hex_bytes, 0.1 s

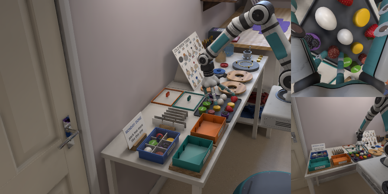R 349 947 1722, 19 97 -15, -62 0 -78, 157, tips 0 -118 127, 112 -37 129, 68 94 130, -11 24 156, -43 -13 147. Base. Camera 988, -3 47 88, 100 6 0

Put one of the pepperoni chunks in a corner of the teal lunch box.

83C81E73F7F680382A01B800800800800800800800800800800800800800800800800800800
